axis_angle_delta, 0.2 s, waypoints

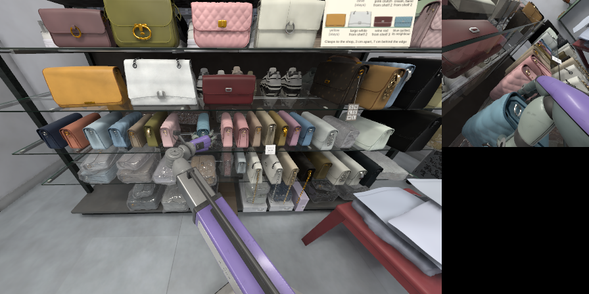R 717 235 748, 100 4 -9, 4 -100 4, 74, tips 15 3 122, 21 93 122, 4 92 123, -13 92 119, -28 92 103. Base. Head -2 33. Camera 45 169 1102, 84 -3 -55, -3 -100 0

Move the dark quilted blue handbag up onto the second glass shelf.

position: 1.8 0.1 0.0; rotation: 0.03 -0.06 1.00 0.1; gripper: 7.2; thumb: -0.1 0.1 0.0; index: 0.0 -0.1 0.0; middle: 0.0 0.0 0.0; ring: 0.0 0.0 0.0; little: 0.0 -0.1 0.0
head: -0.1 0.0
